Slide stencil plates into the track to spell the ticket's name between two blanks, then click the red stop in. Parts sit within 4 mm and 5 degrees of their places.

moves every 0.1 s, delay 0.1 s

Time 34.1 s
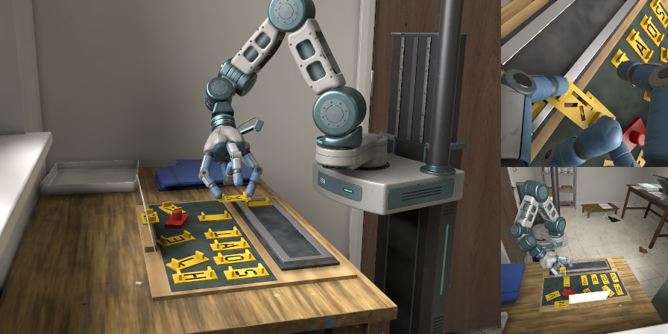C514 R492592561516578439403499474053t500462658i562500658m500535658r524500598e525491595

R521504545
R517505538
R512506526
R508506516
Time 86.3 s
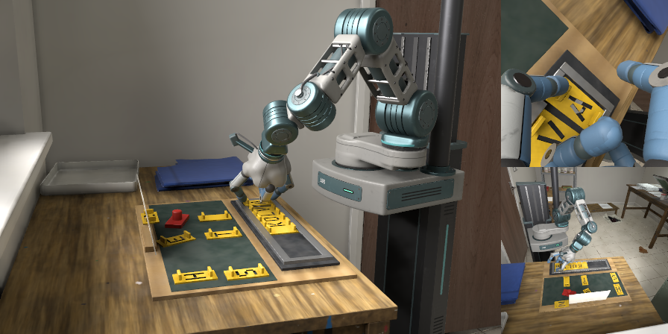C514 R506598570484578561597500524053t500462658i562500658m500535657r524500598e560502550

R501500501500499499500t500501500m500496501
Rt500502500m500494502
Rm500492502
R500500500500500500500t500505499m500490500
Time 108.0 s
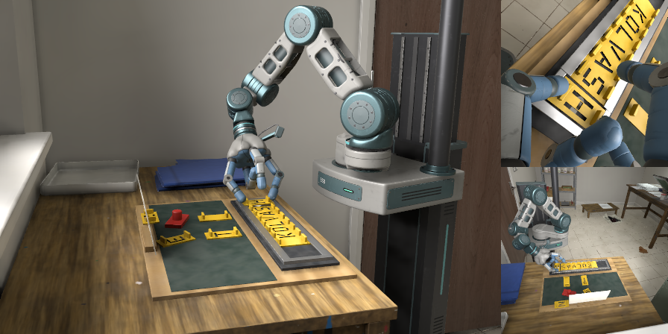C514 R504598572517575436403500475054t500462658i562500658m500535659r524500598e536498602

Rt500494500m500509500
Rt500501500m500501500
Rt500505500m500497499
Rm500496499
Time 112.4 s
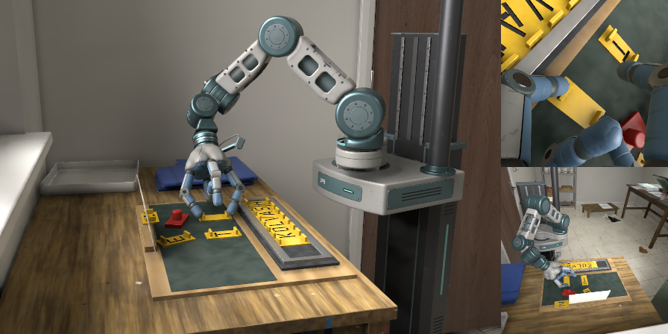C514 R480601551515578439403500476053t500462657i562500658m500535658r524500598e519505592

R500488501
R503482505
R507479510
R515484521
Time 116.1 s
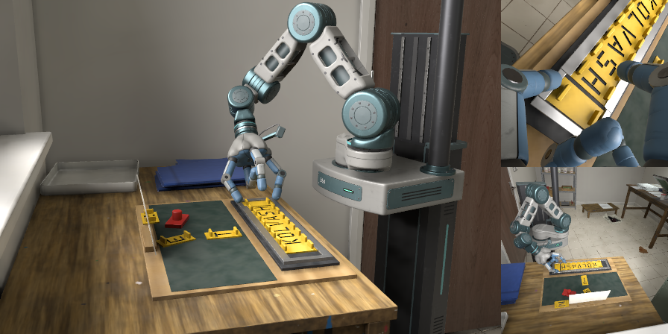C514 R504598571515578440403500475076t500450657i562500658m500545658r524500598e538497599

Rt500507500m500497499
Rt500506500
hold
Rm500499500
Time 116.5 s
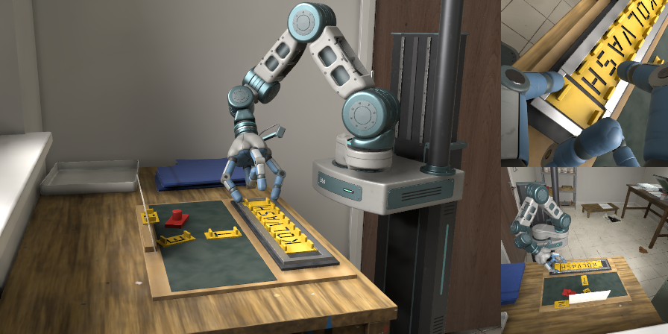C514 R504598571515578439403500475069t500456657i562500658m500544657r524500598e538497599

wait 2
R500496500
R500492500
R498488499500503500500
R495487497500507500500
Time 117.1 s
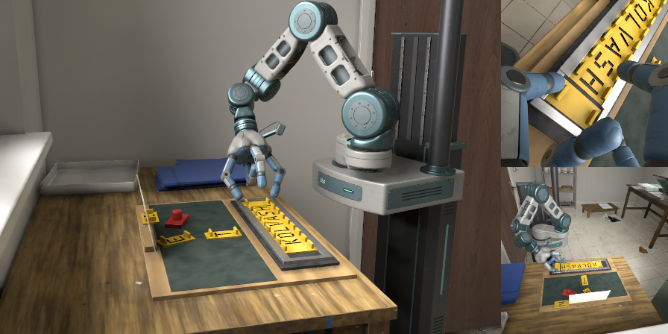C514 R504596571515578440403500475068t500456657i562500658m500543657r524500598e538496599

R489490492500516500500
R483495487499525500500
R478498483499532500500
R474499481499537500500
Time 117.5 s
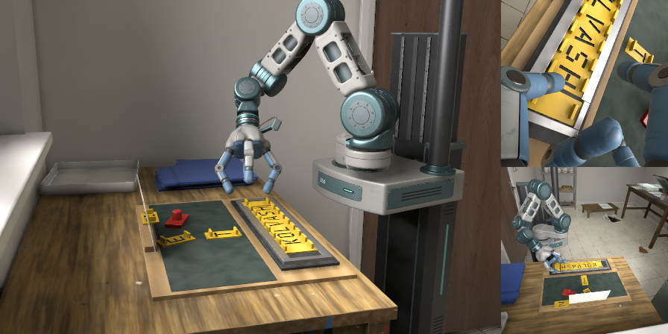C514 R498593567498578437400500503068t500456657i562500658m500543657r524500598e542492597

R473500479499539500500e522492482
R473500479499540501500
R473500478499540501500
R472500478500540501500
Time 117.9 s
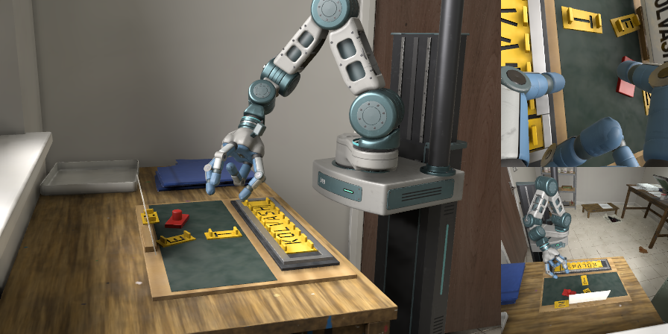C514 R486593559465577447417501556068t500456657i562500658m500543657r524500598e550489590

R472501477500540501500
R473500477500540502500
R471499476501539502500
R471499476501538502500
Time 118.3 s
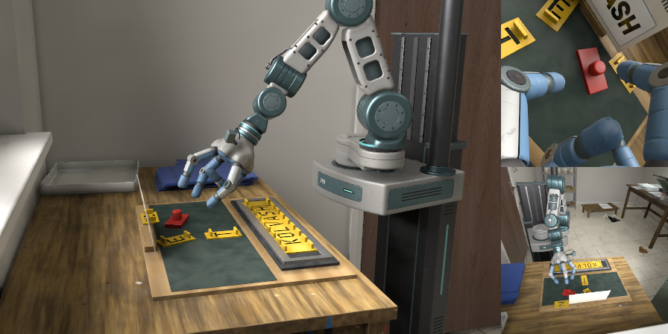C514 R473593550442577474461501592068t500456657i562500658m500543657r524500598e556487577

R473499477501535502500
R478501481501529502500
R485502487501520502500
R491502492500512502500
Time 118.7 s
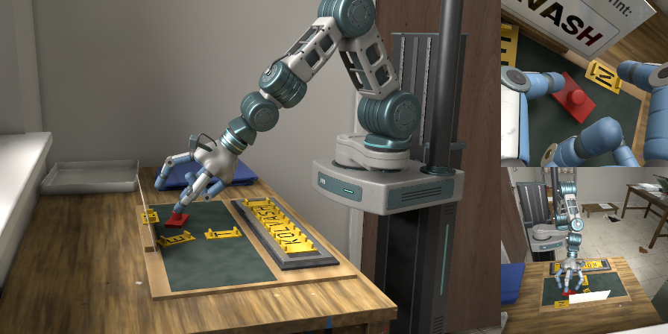C514 R462594543436576503505500600068t500456657i562500658m500543657r524500598e552493561

R496501496500506501500
hold
hold
hold
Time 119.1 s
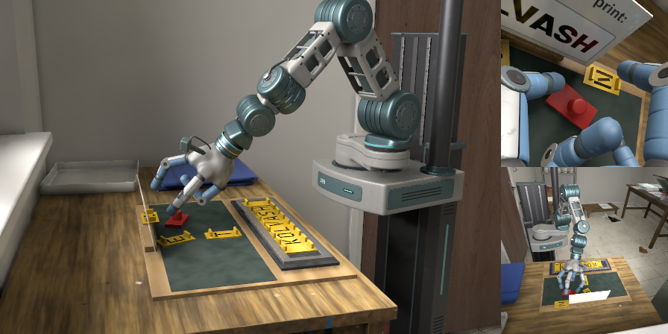C514 R461594541435576508513500599068t500456657i562500658m500543657r524500598e550496557

R500506501
R500512501
R499513501
R500509500
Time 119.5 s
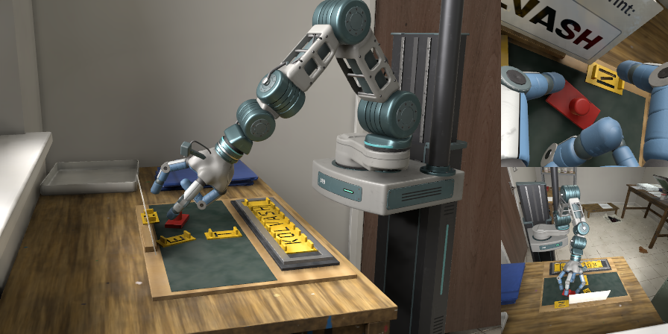C514 R461597542435576509513500599068t500456657i562500658m500543657r524500598e549497556

R500505500
hold
hold
hold
Rt500516502m500492502
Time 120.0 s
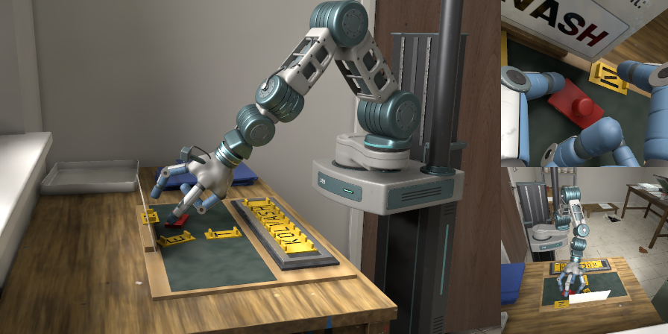C514 R461599542435576508513500599068t500456657i562500658m500543657r524500598e547498555

Rt500514503
Rt500515502m500492502
Rt500517498m500492502
Rm500490501
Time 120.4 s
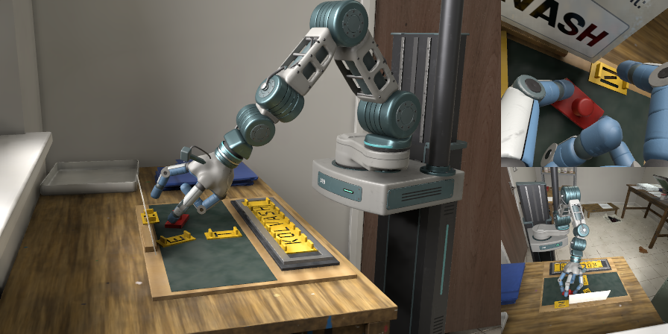C514 R461599542435576508513500599045t500471660i562500658m500536659r524500598e547498555

Rt500510498m500489500
Rm500487498
Rm500487497
hold
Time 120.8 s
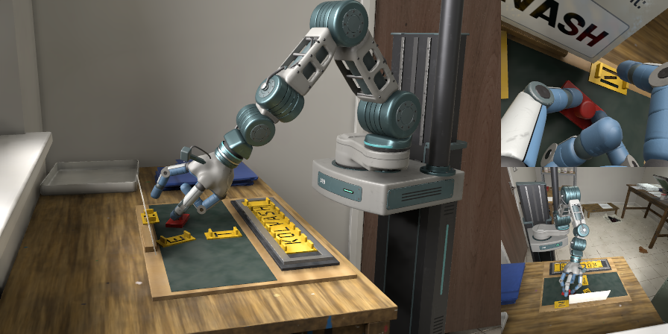C514 R461599542435576508513500599021t500484658i562500658m500524659r524500598e547498555

Rt500501500m500490497
Rt500502499m500487495
Rt500504498m500485494
R500499500t500506497m500484493
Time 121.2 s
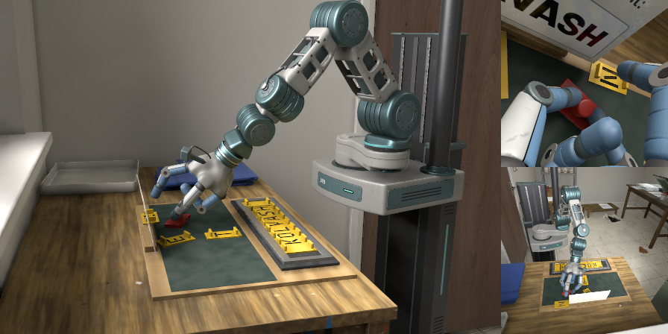C514 R461599542435576508513500599017t500482658i562500658m500518659r524500598e547498555

R500494500t500509497m500483493
R501488501t500511496m500483492
R504482503500503500500
R508480507500506500500
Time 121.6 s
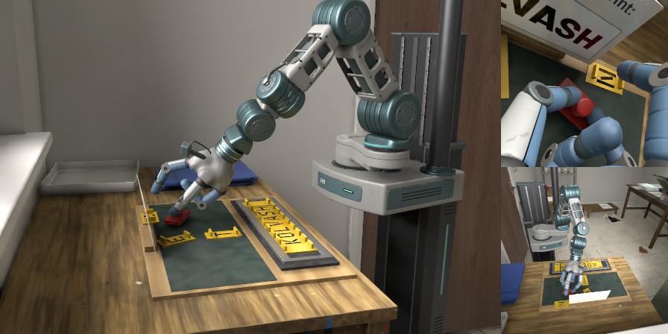C514 R461596542435576509513500599016t500482659i562500658m500517659r524500598e549497556

R516484514500513500500
R525490523500520500500
R533496528501527500500
R538499533501531500500e515505492
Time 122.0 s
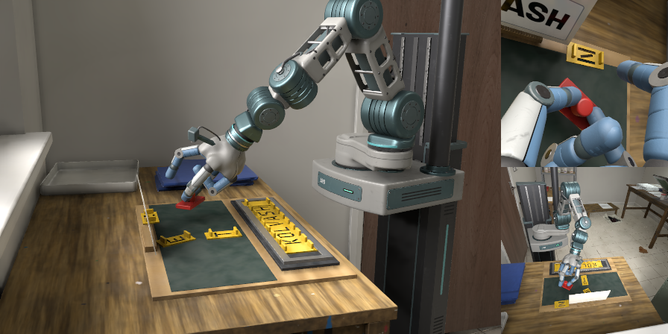C514 R469590549439576522535501594016t500482659i562500658m500517659r524500598e555494557

R539500535501533500500
R540500537500533500500
R539501537501533500500
R537502536501533500500
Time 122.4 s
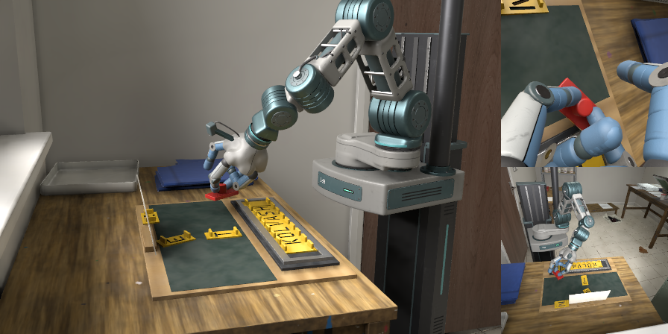C514 R486590565455576547573501568016t500482659i562500658m500517659r524500598e561495555

R533504532501529499500
R528506527501524499500
R520506519501517499500
R512506511500511500500
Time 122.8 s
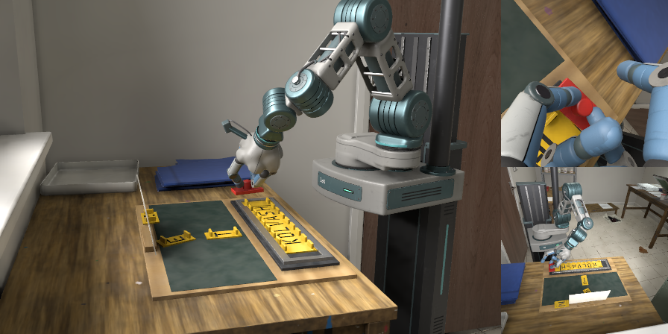C514 R500591578477576561593500536016t500482659i562500658m500517659r524500598e560495555

R506507503
R503508496
R502506491
R503503488
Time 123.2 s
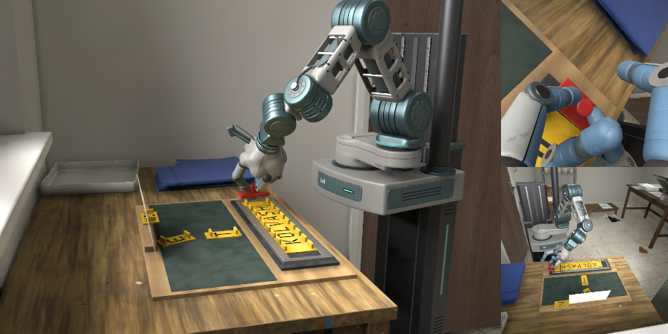C514 R503594578481576562596500529016t500482659i562500658m500517659r524500598e559497554

R504501486
R504501484
R504500484
R503500486
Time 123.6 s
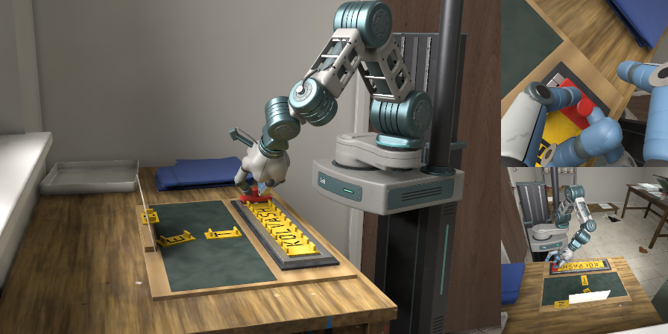C514 R504595572481576563596500529016t500482659i562500658m500517659r524500598e559498551

R503500490
R502500492
R501500495
R500500497
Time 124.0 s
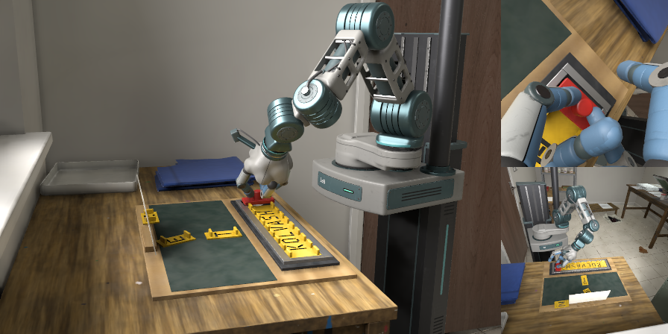C514 R505595568481576562596500529016t500482659i562500658m500517659r524500598e560499549

hold
hold
R500500502
R499500505
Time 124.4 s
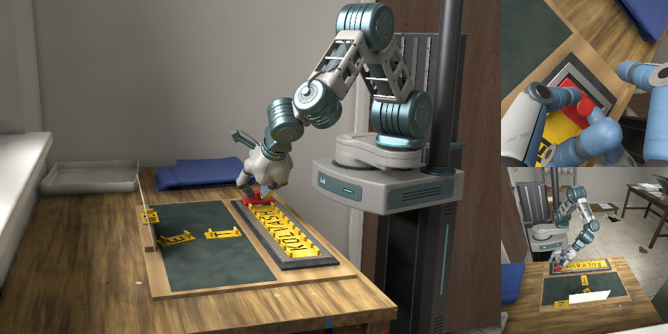C514 R505595567481576562596500529016t500482659i562500658m500517659r524500598e560499548

R499500506
R499500505
R499500502
hold
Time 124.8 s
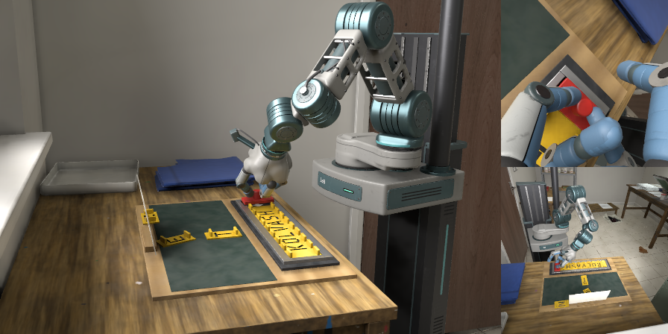C514 R505595569481576562596500529016t500482659i562500658m500517659r524500598e560499549

hold
R500500501
R500501501500501500500
R500502501
R500503501
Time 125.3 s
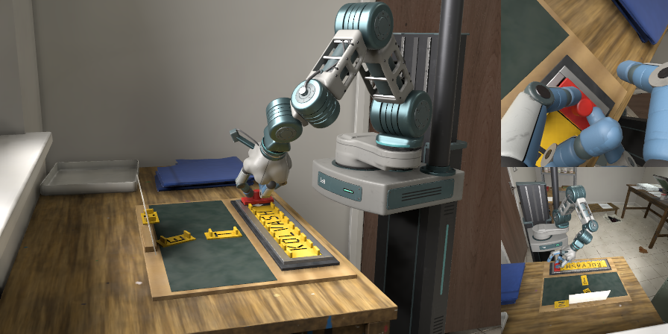C514 R505595569481576563596500528016t500482659i562500658m500517659r524500598e560499550

R500503500
R500503500e501505499
R500502500
hold
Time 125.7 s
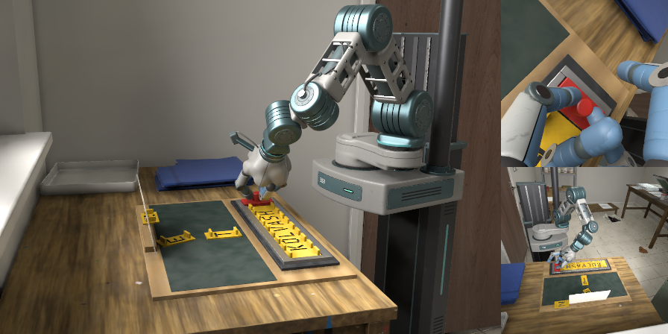C514 R505597570481576563596500528016t500482659i562500658m500517659r524500598e559500549

hold
R501502500
R501504499
R501505499e503506500
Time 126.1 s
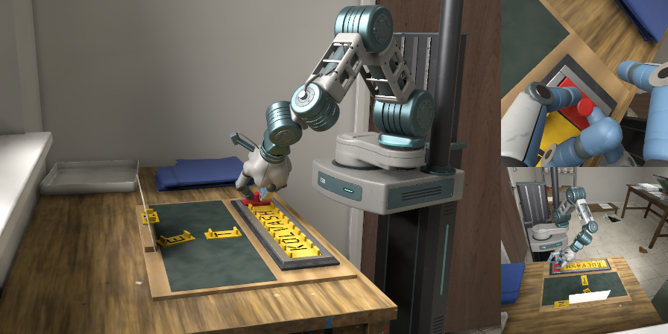C514 R505597570481576563596501528016t500482659i562500658m500517659r524500598e560500549

R501506499t500503498m500498498
R501507499t500505497m500497497
R500508499t500507495m500498497
R501508499t500510495m500496496
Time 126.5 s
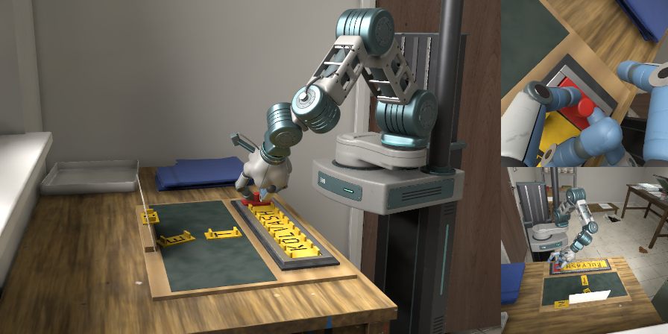C514 R505598570481575563596501528017t500482658i562500658m500518658r524500598e560502549

R501509499t500511495m500493496
R502509499t500512495m500490497
R502510499
hold
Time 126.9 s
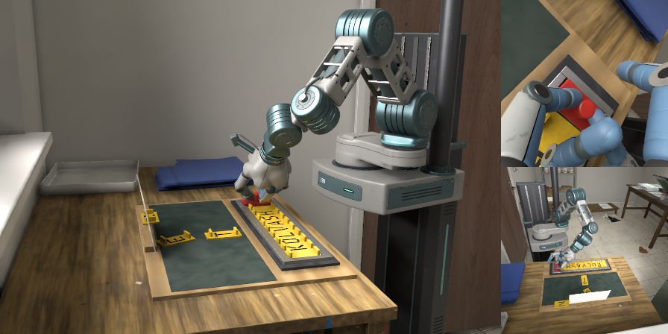C514 R505598570480575563596502528017t500483657i562500658m500519657r524500598e560502549

hold
Rt500502500m500495500
Rt500503501m500493500
Rt500504501m500491500
R501507499t500506500
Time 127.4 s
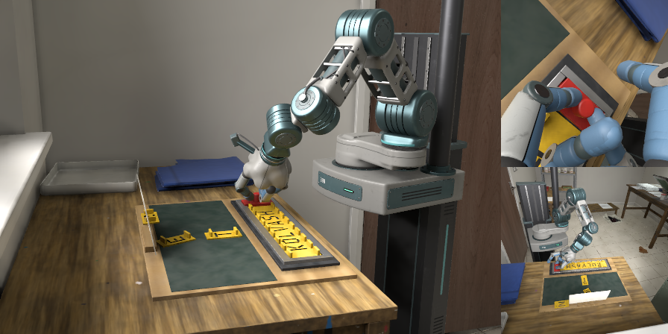C514 R505598570481575563596501528016t500482658i562500658m500518658r524500598e560502549

R501505499t500508499m500490498
R501503500t500510496m500489495
R501501500
R501501500t500503496m500499497
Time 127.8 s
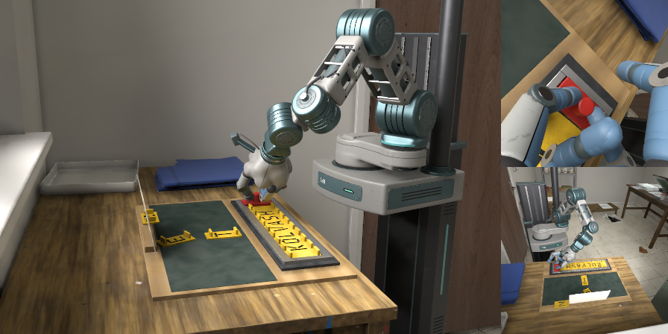C514 R505597569481575563596501528016t500482660i562500658m500518660r524500598e561502549

R501500500t500504494m500502498
Rt500503493m500503498
Rt500507492m500499497
Rt500509494m500494496
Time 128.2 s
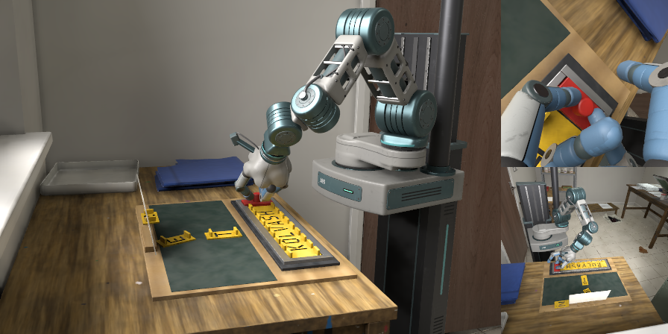C514 R505597570481576563596501529019t500482657i562500658m500520659r524500598e561502549

Rt500511497m500495498
Rt500502498m500509500
Rt500489497m500508499
Rm500508499
Rt500489495m500507500
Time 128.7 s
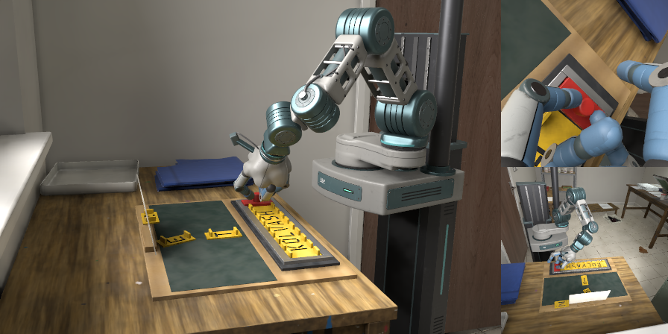C514 R505597569481576563596500528024t500481654i562500658m500525657r524500598e561502549

Rt500492502m500504501
Rt500496505m500502501
Rt500499506
Rt500501504
